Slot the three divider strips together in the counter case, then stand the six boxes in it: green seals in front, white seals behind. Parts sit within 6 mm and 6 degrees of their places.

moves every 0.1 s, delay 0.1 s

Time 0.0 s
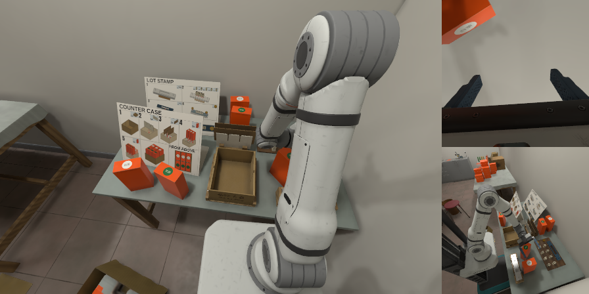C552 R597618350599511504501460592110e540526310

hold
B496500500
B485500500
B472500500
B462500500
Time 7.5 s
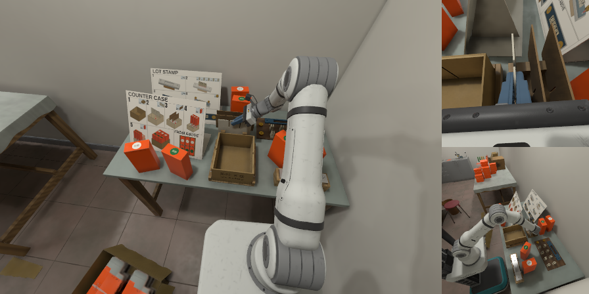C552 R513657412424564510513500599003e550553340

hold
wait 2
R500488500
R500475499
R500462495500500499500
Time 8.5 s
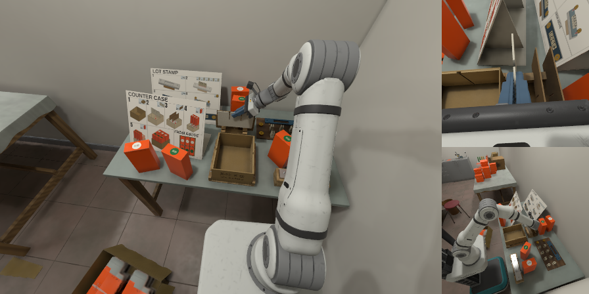C552 R513637406425565510513500599002e549541330

R498482452499500499500
R498489449499499499500
R498495449499499499500
R498502450
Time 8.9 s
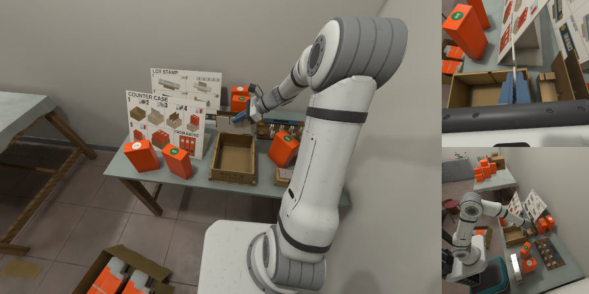C552 R512630386426566511514499599002e547529314

R498509455499500499500
R499516468
R499519482
R500515493
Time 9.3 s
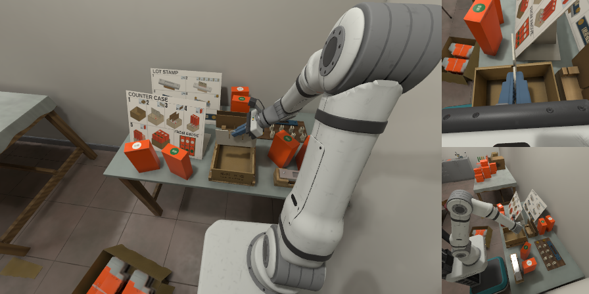C552 R511634371426567510514500599002e546524305

hold
hold
hold
R500500500
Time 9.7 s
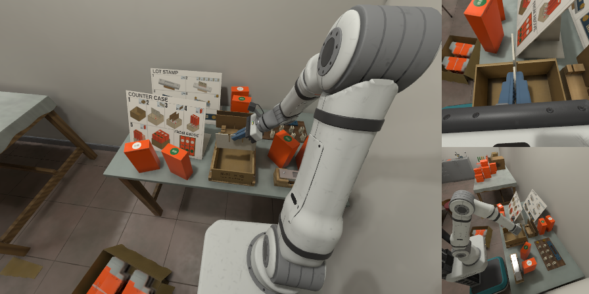C552 R511637369426567510514500599002e547524306

R499502499
R499504499
R499506499
R499506498500501500500
R499506498
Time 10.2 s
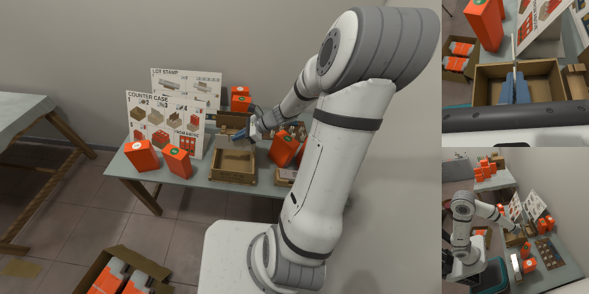C552 R511639369426567510514500599002e547525307

R499505499
R499505500
R499505500
R499505500
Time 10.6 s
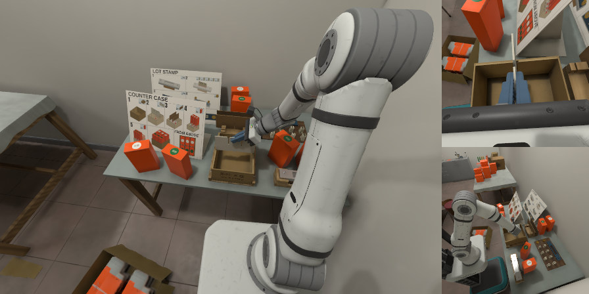C552 R511641369426567511515500599002e547526308

R500505500
R500505500
R501505500
R501504500500500501500
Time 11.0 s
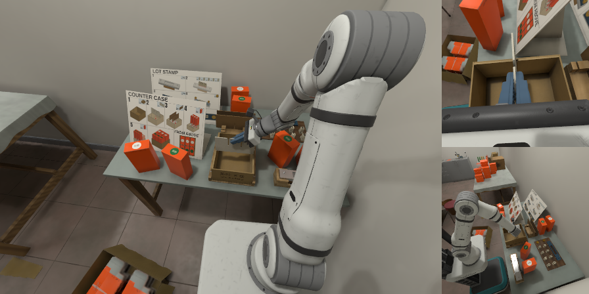C552 R510643369426567511515500599002e547527310

hold
hold
hold
hold
R500502500
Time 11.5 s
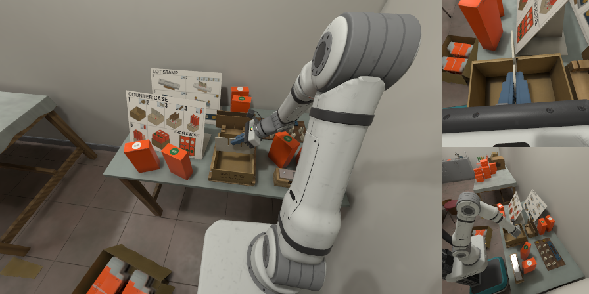C552 R511644369426566511515500599002e547527311

R500512500
R500524500500500501500
R501536500
R502541500500500501500
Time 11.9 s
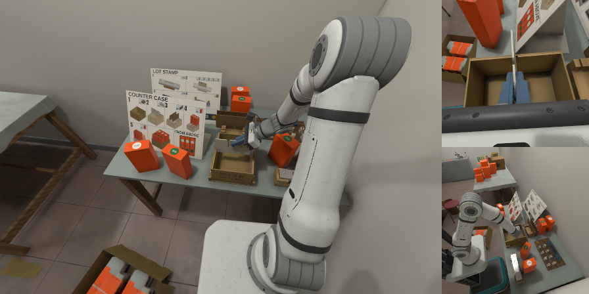C552 R511649369426566511514500599002e548530315

R501537499500500501500
R501529499
R501519500
R501512500
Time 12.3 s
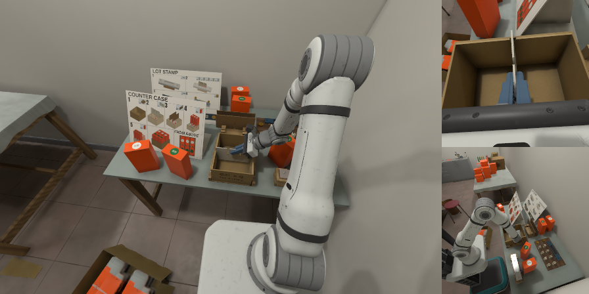C552 R511663368424565511514501599002e550539327

hold
R500501500500500501516
hold
hold
